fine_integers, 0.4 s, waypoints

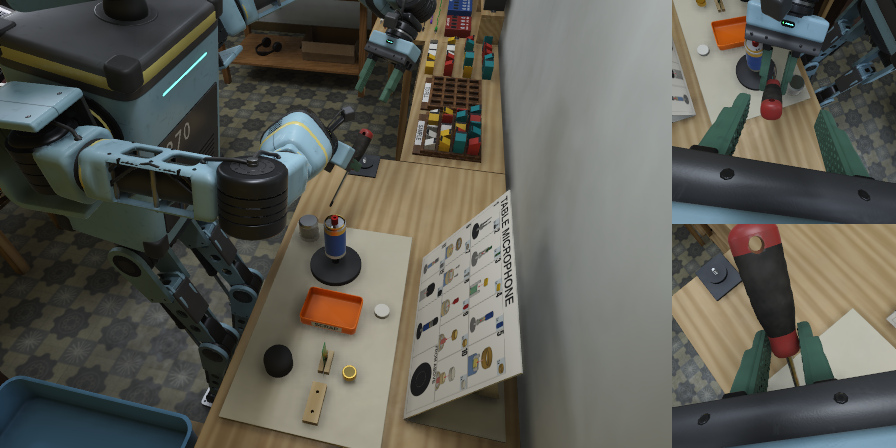R 400 144 236, 34 57 -75, 88 -48 3, 26. L 431 224 385, -32 -58 -75, -87 50 -1, 62. Base. Camera 582 -687 889, -18 68 -71, 97 24 -2
39973,14440,23621,-22775,-13648,-8892,2627,43070,22357,38535,12416,-21445,4775,6180,0,0,0

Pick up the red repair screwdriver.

40055,15882,23433,-22005,-13173,-9910,0,42143,20366,35537,12437,-21413,4834,6180,-18,21,0
